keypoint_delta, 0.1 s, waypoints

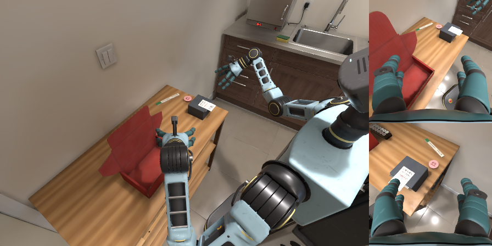R 223 610 880, -72 70 -2, -2 0 100, 112, tips 19 -66 131, 19 66 131, -19 66 131, -19 -66 131. L -24 522 396, -3 60 80, 100 0 4, 112, tips 19 66 131, 19 -66 131, -19 -66 131, -19 66 131. Base. Camera 789, 1 75 66, 100 -2 0

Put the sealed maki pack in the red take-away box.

R500501501501500500499498500t500500500i500500500m500500500r500500500 L500500501500500501500500501 B512477586
